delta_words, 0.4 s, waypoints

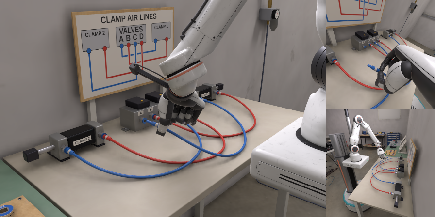R 0 378 841, -28 94 18, 37 -6 93, 0, tips 25 57 154, 26 79 157, 9 64 89, -15 61 79, -32 60 72. Base. Camera 473, 0 34 94, 100 1 0

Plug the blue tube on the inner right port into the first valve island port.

R right 6 down 11 away 53 tipnear 2 cw 16 tipright 1t503521488i505479486m500500500r500500500l501500500 B500500500
